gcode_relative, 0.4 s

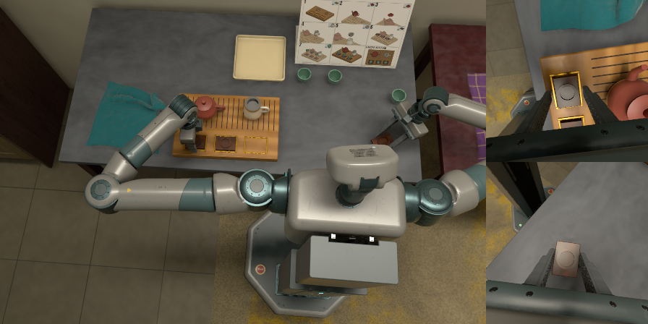R 367 -210 843, -20 35 -91, 87 49 0, 53. L 314 481 864, 0 0 -100, 100 3 0, 69. Base. Camera -226 232 2264, 32 4 -95, 8 -100 -2

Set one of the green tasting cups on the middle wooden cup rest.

T1 G91 G1 X7.5 Y94.8 Z11.0 A0.1 B-0.2 C-5.7 S40.0
T2 G91 G1 X30.0 Y-36.5 Z60.8 A-1.1 B-0.1 C-0.9 S68.7
